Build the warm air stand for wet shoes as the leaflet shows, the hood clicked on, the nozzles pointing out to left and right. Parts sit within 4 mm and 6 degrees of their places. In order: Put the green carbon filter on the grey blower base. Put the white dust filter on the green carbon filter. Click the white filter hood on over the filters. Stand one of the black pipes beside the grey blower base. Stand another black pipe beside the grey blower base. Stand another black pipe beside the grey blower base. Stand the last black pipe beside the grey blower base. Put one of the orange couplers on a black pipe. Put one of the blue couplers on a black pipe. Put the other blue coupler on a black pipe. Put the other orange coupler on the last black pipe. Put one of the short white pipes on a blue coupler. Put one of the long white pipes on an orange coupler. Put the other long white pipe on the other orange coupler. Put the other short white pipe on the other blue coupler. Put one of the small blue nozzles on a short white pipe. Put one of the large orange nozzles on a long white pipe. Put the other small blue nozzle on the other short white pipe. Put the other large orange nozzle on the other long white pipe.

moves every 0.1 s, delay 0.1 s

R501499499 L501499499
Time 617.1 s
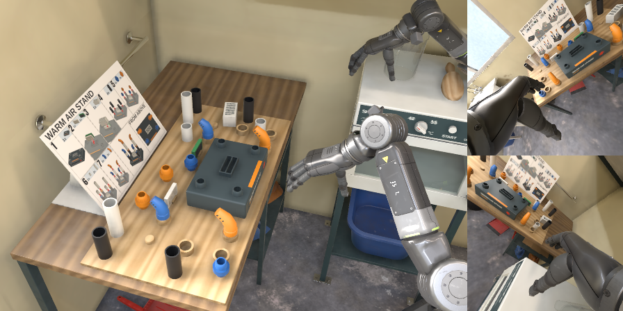C541 R600675547500600500404500529096t515488623i521606624m504606625r487607622l472604602e685671560 L546682436500600500596500471096t515512623i521394624m504394625r487393622l472396602e596676367

Re503494502
R501498499e509485505
Re511478506
Re513477506
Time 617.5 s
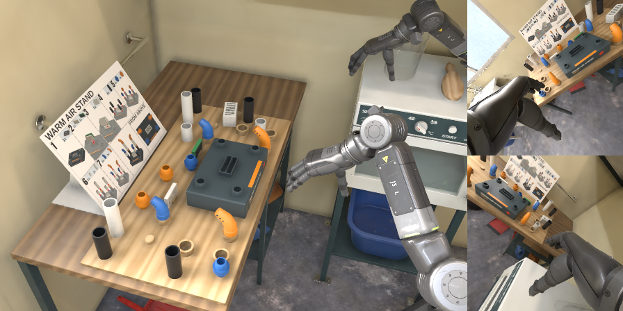C541 R600675548500600500404500529096t515488623i521606624m504606625r487607622l472604602e686669561 L546682436500600500596500471096t515512623i521394624m504394625r487393622l472396602e596676367

Re512478505
Re511479504
Re508480502
Re509482502
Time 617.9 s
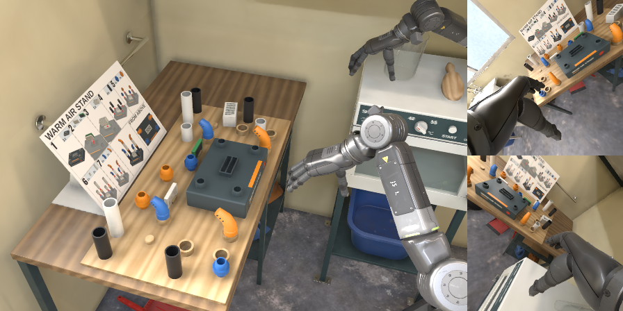C541 R600675547500600500404500529096t515488623i521606624m504606625r487607622l472604602e691659563 L546682436500600500596500471096t515512623i521394624m504394625r487393622l472396602e596676367

R500498498e507481501
Re507484501
Re506481500
Re507483500 Le500499500
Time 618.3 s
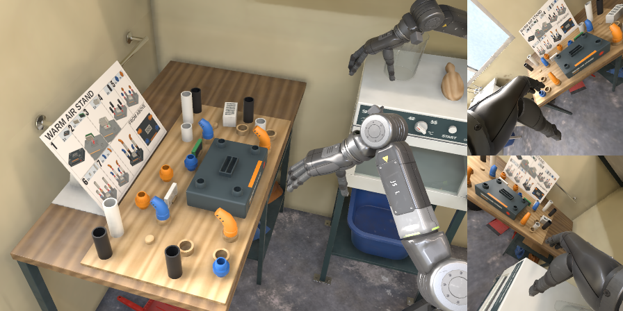C541 R600674547500600500404500529096t515488623i521606624m504606625r487607622l472604602e694652564 L546682436500600500596500471096t515512623i521394624m504394625r487393622l472396602e596676367

Re506482499 Le499499500
Re506485499
Re505483498
hold
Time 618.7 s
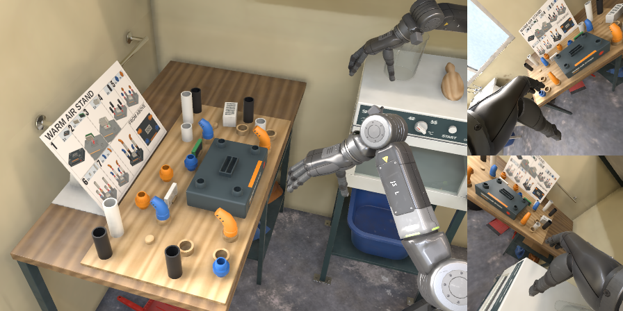C541 R600674547500600500404500529096t515488623i521606624m504606625r487607622l472604602e697645564 L546682436500600500596500471096t515512623i521394624m504394625r487393622l472396602e596675367

hold
hold
R501499499
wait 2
B501500500
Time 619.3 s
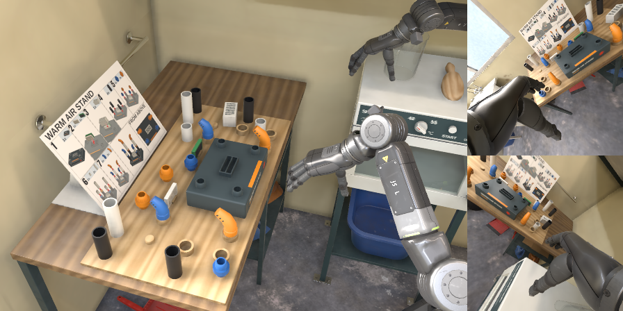C541 R600675547500600500404500529096t515488623i521606624m504606625r487607622l472604602e698642563 L546682436500600500596500471096t515512623i521394624m504394625r487393622l472396602e596675367

B506502500
B513504500
B521507500
B529510500
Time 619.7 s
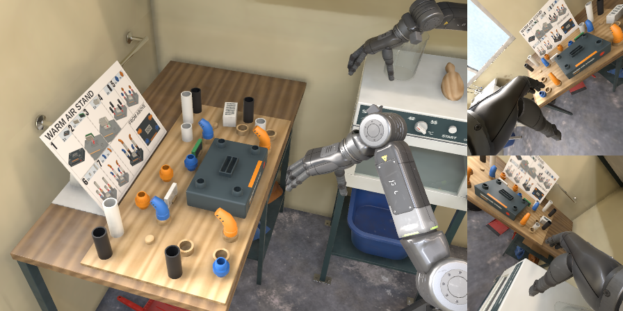C541 R599674548500600500404500530096t515488623i521606624m504606625r487607622l472604602e695642563 L545681436500600500596500471096t515512623i521394624m504394625r487393622l472396602e593675367

B536512500
B542514500
B548516500
B553518499
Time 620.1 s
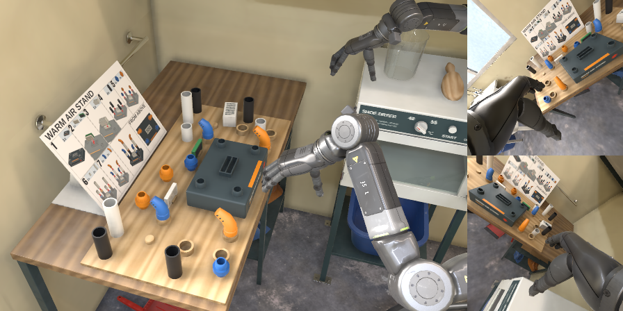C541 R584674547500600500404500529096t515488623i521606624m504606625r487607622l472604602e681642563 L530682435500600500596500471096t515512623i521394624m504394625r487393622l472396602e579676366

B557519499
B561520499
B564521500
B566521500
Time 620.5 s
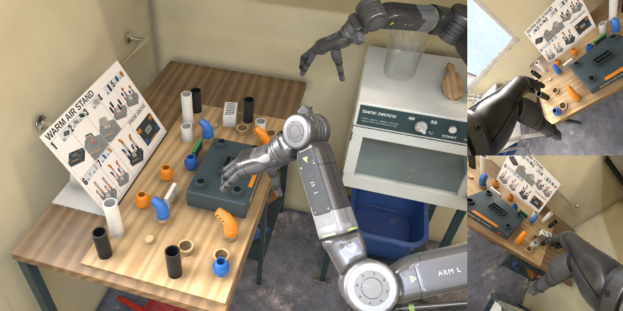C541 R560674547500600500404500530096t515488623i521606624m504606625r487607622l472604602e657642563 L506681435500600500596500470096t515512623i521394624m504394625r487393622l472396602e555676366

B566521500
B566521500
B565522500
B563521499
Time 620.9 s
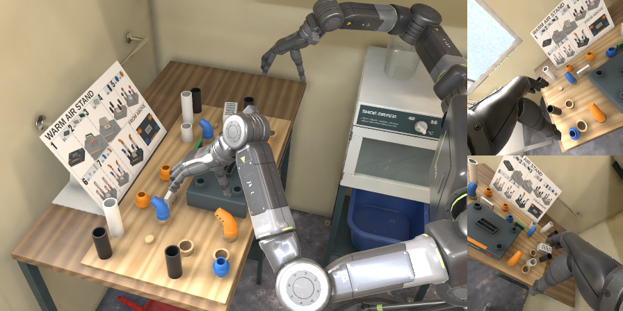C541 R531675547500600500405500530096t515488623i521606624m504606625r487607622l472604602e628642562 L477682435500600500596500470096t515512623i521394624m504394625r487393622l472396602e526675366

B560520499
B556518500
B551517500
B547516500
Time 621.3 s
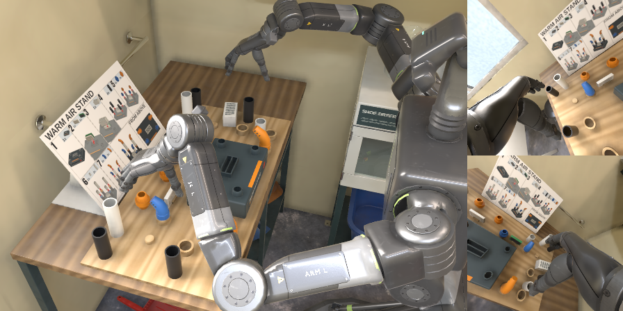C541 R505675546500600500405500530096t515488623i521606624m504606625r487607622l472604602e603642562 L450682435501600500595500470096t515512623i521394624m504394625r487393622l472396602e500675365

B541514499
B534511500
B527509500
B520507500
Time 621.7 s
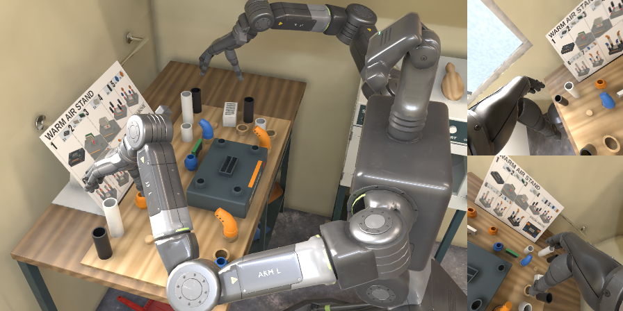C541 R486675546500600500405500530096t515488623i521606624m504606625r487607622l472604602e585642562 L432682434501600500595500470096t515512623i521394624m504394625r487393622l472396602e481675365

L502498499 B512504499
hold
hold
hold
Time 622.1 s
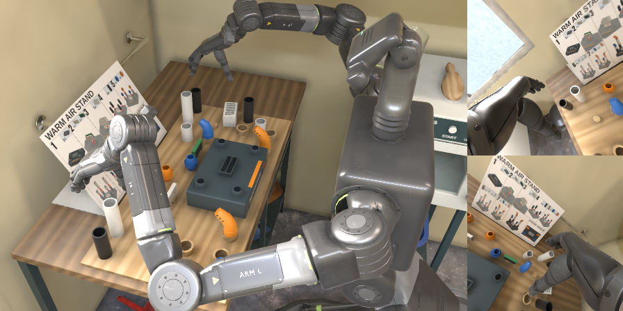C541 R481675546500600500405500530096t515488623i521606624m504606625r487607622l472604602e579642561 L426682434501600500595500470096t515512623i521394624m504394625r487393622l472396602e475675365

hold
hold
hold
hold
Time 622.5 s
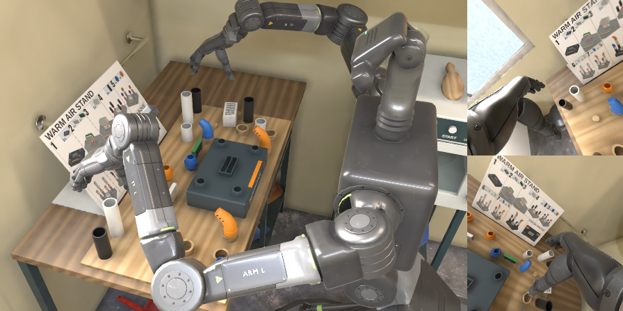C541 R481675546500600500405500530096t515488623i521606624m504606625r487607622l472604602e579642561 L427682434500600500595500470096t515512623i521394624m504394625r487393622l472396602e475675365

hold
hold
Lm500502500
Li498500500m500519499r500511501l500502501
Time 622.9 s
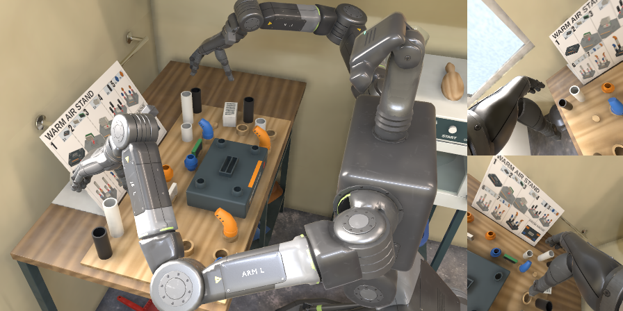C541 R481675546500600500405500530096t515488623i521606624m504606625r487607622l472604602e579642561 L427682434500600500595500470096t515512623i521394624m504394625r487393622l472396602e475675365

Li496500500m500544485r500542494l502524507
Li495500500m501554462r502563467l506554496
Lm502539457r503549448l507560468
Li498500500m502516470l505537455
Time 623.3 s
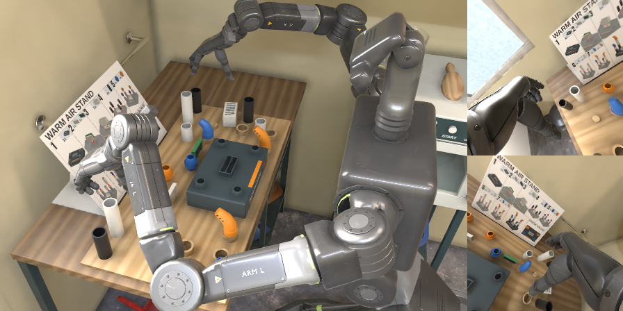C541 R481675546500600500405500530096t515488623i521606624m504606625r487607622l472604602e579642561 L426682434500600500595500470080t515512623i517394624m504440608r488439612l474425609e475675365

Lm501504488r501503481l501510466
Lm500501494l500500486
Lm500500496r500500498l500498495
Rm500498500 Lm500500497r500499496l500499497
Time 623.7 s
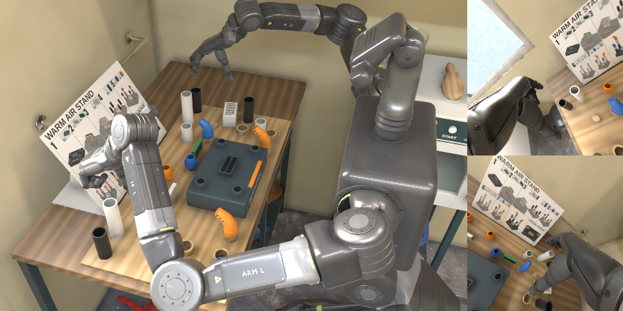C541 R481675546500600500405500530096t515488623i521606624m504606625r487607622l472604602e579642561 L426682434500600500595500470072t515512623i515395624m506456577r490460570l478462563e475675365

Ri498500500m500481499r500489501l500498501
Ri496500500m500456485r500458494l502476507 Lr500500498
Ri495500500m502446462r502437467l506446496 Lr500500499
Rm502460457r503451448l507440468
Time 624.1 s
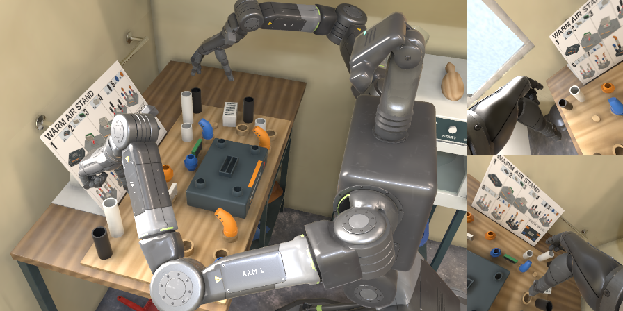C541 R481675546500600500405500530091t515488623i519606624m504582622r487589622l472597606e579642561 L426682434500600500595500470072t515512623i515394624m506456575r490460567l478461560e475675365

Ri498500500m502484470l505463455
Rl501490466
Rm500499494l500500486
Ri500499500m500500496r500501495l500501494
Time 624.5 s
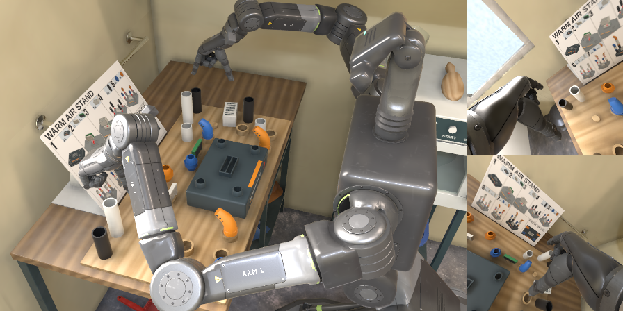C541 R481675546500600500405500530072t515488623i515605624m506544579r490540571l479538566e579642561 L426682434500600500595500470072t515512623i515394624m506456575r490460566l478461560e475675365

R499505496496500501500t500506501i500494501m500500497 L501501501t500494502i500505502
R497514492490500501500t500511501i500491501r500500497 L503503504500501500500t500489502i500511502
R495524487482501502500t500508501i500491501 L506507510500505500500t500489501i500511501
R493530483475501503500t500506500i500493500 L509511516500511500500t500493501i500506501m500500499r500500499l501500499
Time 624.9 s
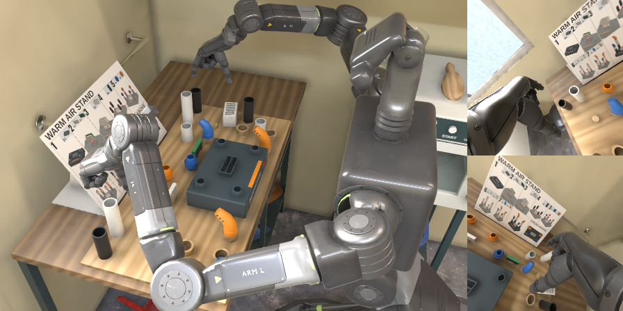C541 R480677544499600494405501530062t515494624i515599625m506544575r490540566l479539560e579644562 L427682435500600500595500470063t515507625i515400626m506456575r490460566l478461560e475676366

R492533482468504505500t500505501i500494501 L511514520500515500500t500479501i500520501m500500497r500500497l501500497
R492531482464507507500t500516501i500485501m500500497r500500498l500501498 L512515521500518500500t500499500i500501500m500501500r499500500l501500500
R491525484462512508500t500504500i500497500m500500499r500500499l501500500 L512515522501519500500t500492500i500509500m500500499r500500499l500500499
R491517488461516509500t500497499i500505499m500500501r500500501 L512516521501520500500t501480497i502520497m500500497r500499498l500499498
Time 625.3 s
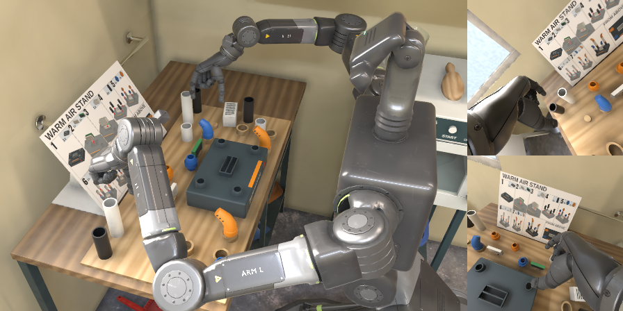C541 R477690536493588454406509532047t515504625i515588626m506544574r490540566l478539559e581651563 L430688443500600500588499452039t515490626i515417627m506456573r490460565l479461558e476679368

R490510494461519509500t500493499r500500501l500500501 L512516521501520500500t500507499i500493499m500500501r500500501l500500501
R490506500463522509500m500500501 L511516520500520500500
R490500505464523508500 L511516520500519500500l500500502
R491497508465524506500 L511516521500519500500l500500501
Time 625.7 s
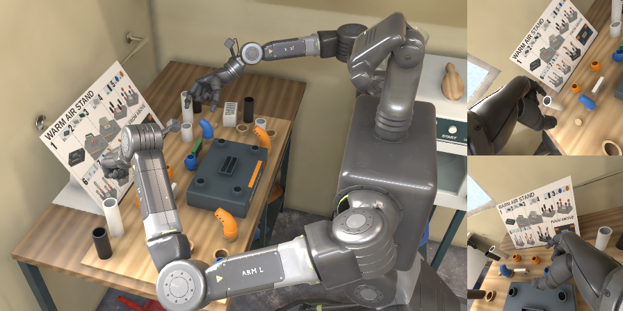C541 R471694532468551420414520548051t515502624i515592625m506544574r490540566l479539560e586658563 L435695452500600500571500430044t515493625i515412626m506457573r490460565l479461559e477683370

R492494511465525505500 L511516521501519500500
R492493513464527504500 L511517520501520500500
R493492514463527504500 L512517520501520500500
R493491512463526503500 L511516520500519500500
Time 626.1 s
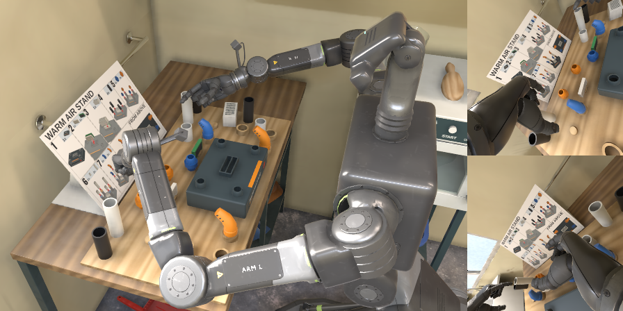C541 R466691537437507423432543560052t515501624i515593625m506544574r490540566l479539560e590662563 L439702461500600500549500413053t515500625i515407626m506457574r490460566l478461560e478686375

R494492510463525501500e498503500 L511517520500519500500
R495493507464524500500e495502500 L510517520501520500500
R497497503464523498500e492501500 L511518519501520500500
R497496499464522498500 L511517519501519501500
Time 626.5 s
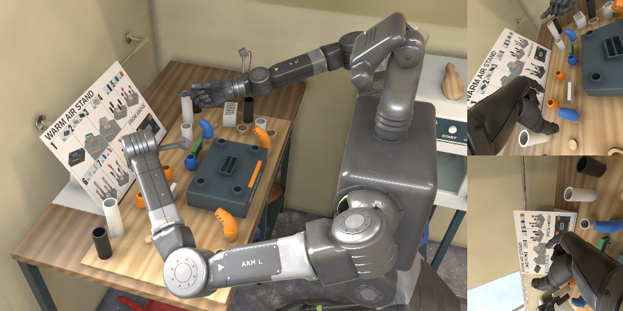C541 R463687543414473456452572550052t515501624i515593625m506544574r490540566l479539560e590664563 L443709470500600500523500403053t515500625i515407626m506457574r490460566l478461560e479688381

R497498494463521496500 L511519519500519500500
R498500490463521495500 L510518519500520500500
R498500487464521493500 L509519518500520500500
R499500485466520492500 L509520517500519501500
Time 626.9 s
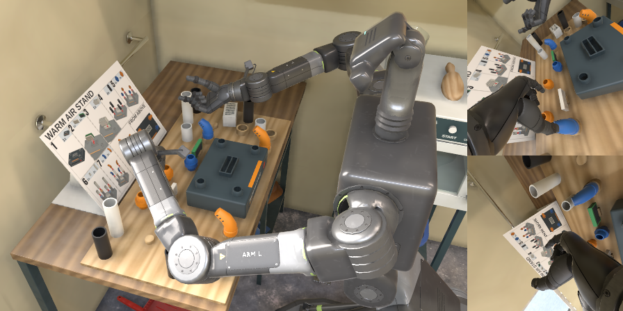C541 R461687544406467500468593519052t515501624i515593625m506544574r490540566l479539560e584664563 L447717479500600500495500400053t515500625i515407626m506457574r490460566l478461560e481688390

R499499485468521491500 L508521515500515501500
R499499486469522489500 L507521511501510500500
R499498489471524487500 L505518506501505500500
R499498494473525485500 L502511502
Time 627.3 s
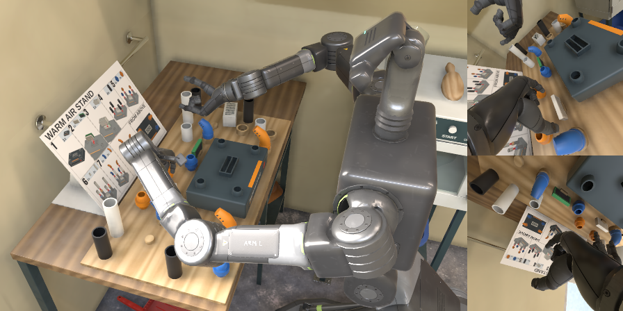C541 R461688540409489539481596482052t515501624i515593625m506544574r490540566l479539560e574663562 L450726485500600500474500404053t515500625i515407626m506457574r490460566l478461560e483688399

R500499499473526483500 L501505500
R500500504473527482500
R501502505472527482500 L501499499
R502504504471525482500
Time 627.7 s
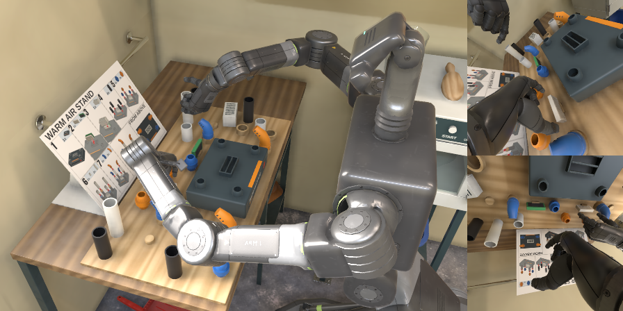C541 R461690541431529566490587451052t515501624i515593625m506544574r490540566l479539560e560660558 L451730486500600500472500404053t515500625i515407626m506457574r490460566l478461560e484690400

R503507502469523482500e477495490
R503509499468520482500e481498491
R503511498466518483500
R503514497464517485500
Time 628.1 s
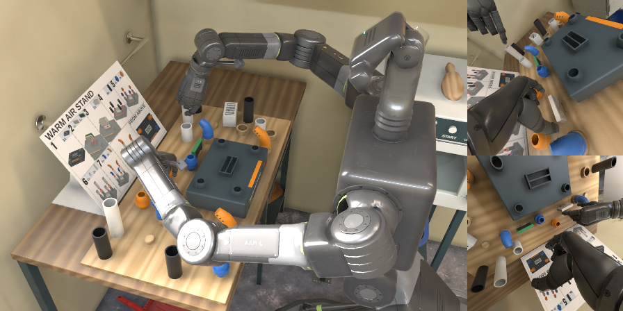C541 R463695542466571562489562422052t515501624i515593625m506544574r490540566l479539560e550658554 L451730486500600500472500404053t515500625i515407626m506457574r490460566l478461560e484690400

R503514497464515487500
R504514497467513490500
R503512498473510493500
R503510499480508495500
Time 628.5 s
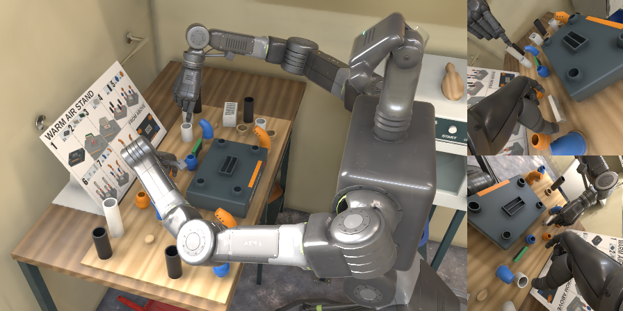C541 R465702540493597523479521405052t515501624i515593625m506544574r490540566l479539560e546663551 L451730486500600500472500404053t515500625i515407626m506457574r490460566l478461560e484690400

R502506499486505496500
R502503499492503498500
R501501499496501499500
R501500499
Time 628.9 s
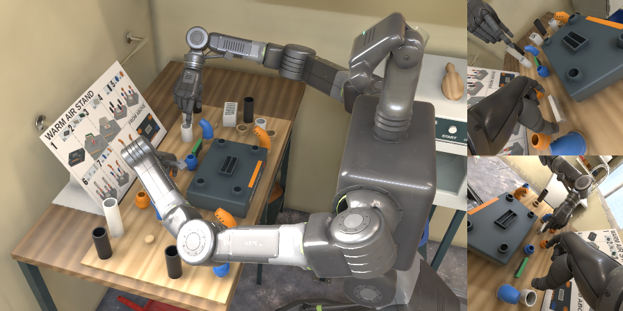C541 R466705539500600501471501404052t515501624i515593625m506544574r490540566l479539560e545667550 L451730486500600500472500404053t515500625i515407626m506457574r490460566l478461560e484690400

hold
hold
hold
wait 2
R502497498 L502497498
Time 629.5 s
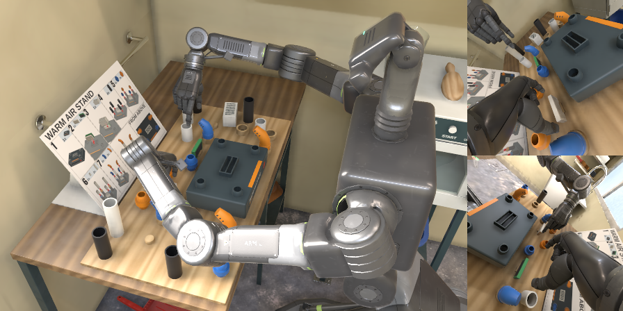C541 R466705539500600500471500404052t515501624i515593625m506544574r490540566l479539560e544667550 L451730486500600500472500404053t515500625i515407626m506457574r490460566l478461560e484690400

hold
hold
hold
R501500498
R501503498
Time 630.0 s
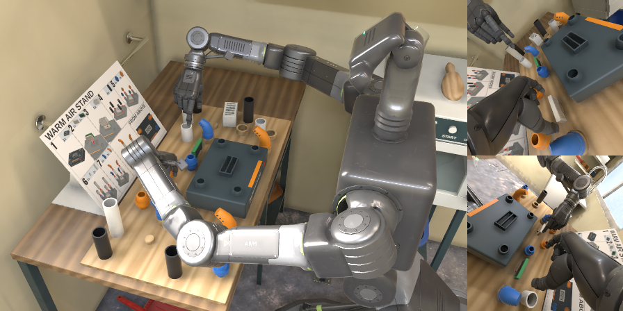C541 R467705539500600500471500404052t515501624i515593625m506544574r490540566l479539560e545667550 L451729486500600500472500404053t515500625i515407626m506457574r490460566l478461560e484690400

R502508498
R502517499
R502526498
R502534498e502512498
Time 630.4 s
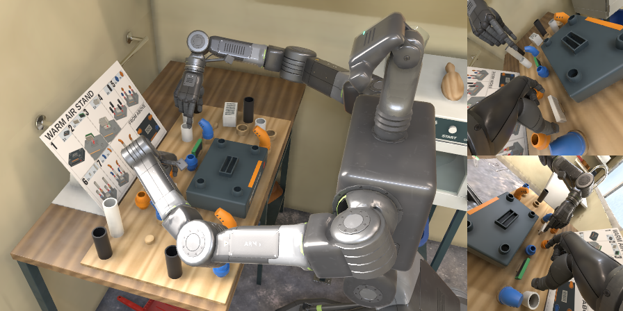C541 R467709539500600500471500404052t515501624i515593625m506544574r490540566l479539560e545669550 L451729486500600500472500404053t515500625i515407626m506457574r490460566l478461560e484690400

R501538499e501513497
R501534500
R501528498
R501516498
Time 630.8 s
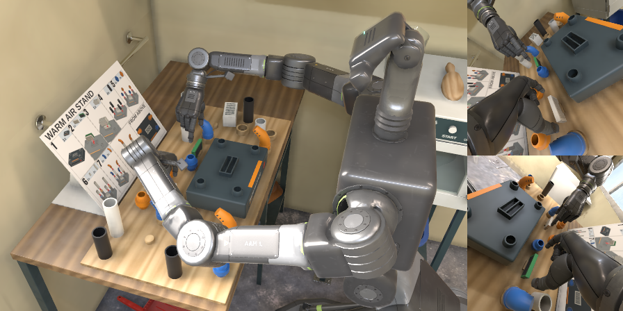C541 R467724539500600500471500404052t515501624i515593625m506544574r490540566l479539560e546674549 L451729486500600500472500404053t515500625i515407626m506457574r490460566l478461560e484690400

R501508499
hold
hold
hold
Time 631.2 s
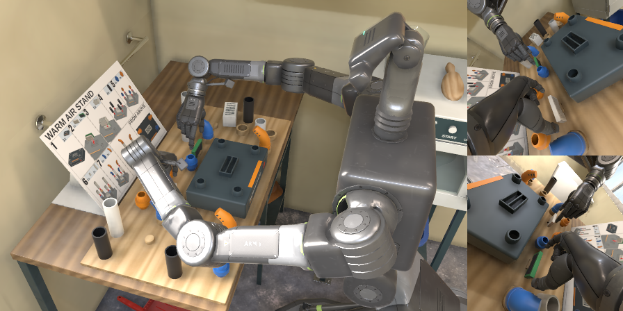C541 R467729539500600500471500404052t515501624i515593625m506544574r490540566l479539560e546676548 L451729486500600500472500404053t515500625i515407626m506457574r490460566l478461560e484690400

R500502499
R500507500
R501515500501500500500
R501518500t500503500i500496500
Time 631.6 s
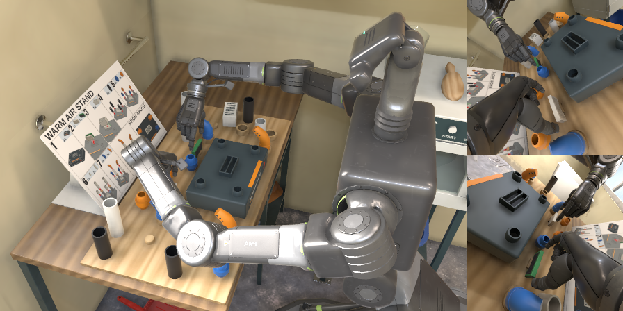C541 R467731539500600500471500404052t515501624i515593625m506544574r490540566l479539560e545677548 L451729486500600500472500404053t515500625i515407626m506457574r490460566l478461560e484690400

R501515499t500506500i500493500
R500508498
Rt500505500i500494500
R501500499t500506500i500493500m500500499
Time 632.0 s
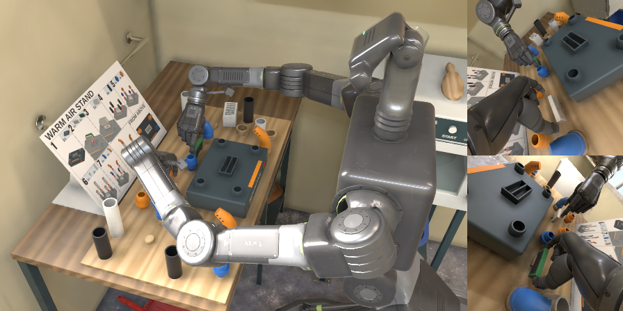C541 R467737539500600500471500404046t515505624i515588625m506544574r490540566l479539560e545680547 L451729486500600500472500404053t515500625i515407626m506457574r490460566l478461560e484690400

Rt501515500i501484500m500500497r500500497l500500498
Rt501525498i502476498l501500497
Rt501527497i502475497m500500497r500500497
Rt502527497i502474497m500500497r500500497l501501497
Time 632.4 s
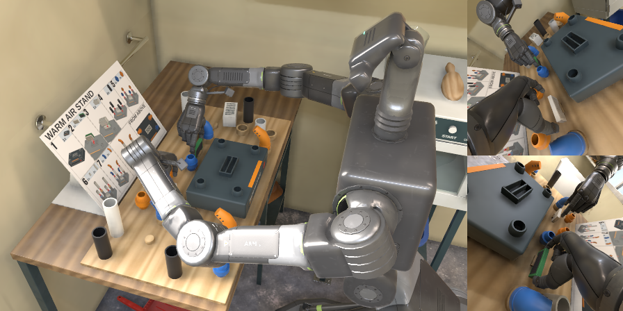C541 R467737539500600500471500404044t515506624i515585625m506544572r490540564l479539557e545680547 L451729486500600500472500404053t515500625i515407626m506457574r490460566l478461560e484690400

R501495499t502527497m500500497r500500497
R501489498m500500497r500500497l500500498
R501479498m500500497r500500497l500500498
R502470496499500500500
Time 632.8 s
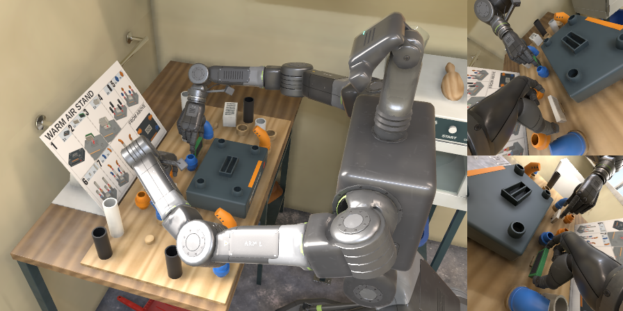C541 R467734539500600501471501404043t515507624i516586625m506544568r490540560l479540555e545679547 L451729486500600500472500404053t515500625i515407626m506457574r490460566l478461560e484690400

R506462489497500498500m500500497r500501498l500501498e504485507
R513459481496500496500
R520462471495500494500m500500497r499501498l500501498
R526468463494500494500
